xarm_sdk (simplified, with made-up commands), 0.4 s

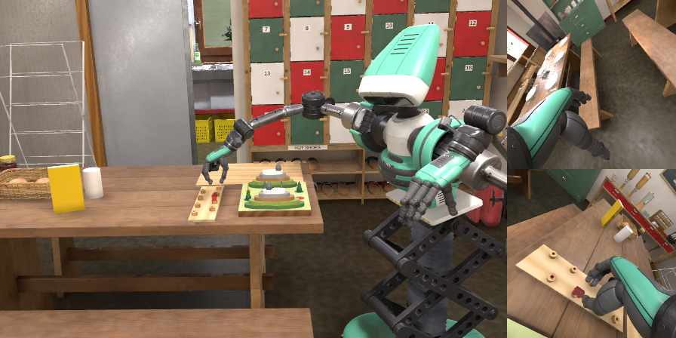R 639 -405 102, 3 -1 -100, 96 -28 4, 25, tips 15 27 124, 24 67 126, 6 67 126, -10 40 66, -21 39 59. L 375 544 284, -1 0 -100, -100 0 1, 96, tips 15 12 123, 21 -106 124, 4 -106 125, -13 -107 122, -28 -104 102. Base. Camera 987 1407 693, -25 -92 -29, -96 27 -3
right.set_servo_cartesian([639.0, -405.2, 102.5, 178.0, 0.1, 74.0])
right.set_gripper_position(221)
right.move_thumb(14.7, 26.7, 124.0)
right.move_index(24.2, 66.7, 125.8)
right.move_middle(6.3, 66.5, 125.6)
right.move_ring(-10.2, 40.0, 65.9)
right.move_little(-21.5, 39.4, 58.9)
left.set_servo_cartesian([374.8, 544.4, 284.4, 179.5, 0.0, -90.1])
left.set_gripper_position(850)
left.move_thumb(15.1, 12.0, 123.1)
left.move_index(21.1, -105.7, 124.2)
left.move_middle(4.0, -106.2, 125.3)
left.move_ring(-12.5, -106.9, 121.5)
left.move_little(-28.1, -104.4, 102.2)
base.move(0.0, 0.0, 0.0)

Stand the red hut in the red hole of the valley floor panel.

right.set_servo_cartesian([646.0, -409.4, 89.4, 177.1, 0.0, 72.2])
right.set_gripper_position(223)
right.move_thumb(14.6, 26.7, 124.0)
right.move_middle(6.3, 66.8, 125.6)
right.move_ring(-10.2, 39.7, 66.0)
right.move_little(-21.5, 38.7, 59.4)
left.set_servo_cartesian([373.8, 544.1, 285.0, 179.5, 0.0, -90.1])
base.move(0.1, 0.1, 0.0)
